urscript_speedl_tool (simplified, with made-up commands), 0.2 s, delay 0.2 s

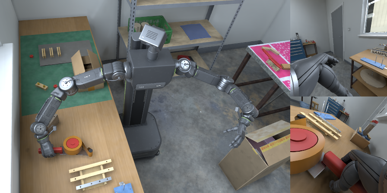R -381 1322 608, 16 98 7, 39 0 -92, 8, tips 11 8 103, 17 35 99, 4 23 88, -7 22 84, -19 36 87. L 598 1056 636, -65 74 -18, -5 19 98, 81, tips 12 11 103, 18 -89 104, 3 -90 106, -11 -90 102, -23 -88 86. Base. Camera 1336, 9 76 64, 99 -12 0

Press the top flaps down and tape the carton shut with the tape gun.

right: speedl(in_tool([0.000, 0.000, 0.000, 0.00, 0.01, -0.01]), a=5)
right: rq_move(255)
right: set_thumb([0.008, 0.020, -0.003])
right: set_index([0.000, 0.000, 0.000])
right: set_middle([0.000, 0.000, 0.000])
right: set_ring([0.000, -0.007, -0.014])
right: set_little([0.000, 0.000, 0.000])
left: speedl(in_tool([0.000, 0.000, 0.000, 0.00, 0.00, 0.00]), a=5)
left: rq_move(0)
left: set_thumb([0.000, 0.000, 0.000])
left: set_index([0.000, 0.000, 0.000])
left: set_middle([0.000, 0.000, 0.000])
left: set_ring([0.000, 0.000, 0.000])
left: set_little([0.000, 0.000, 0.000])
set_base([0.000, 0.000, 0.00])
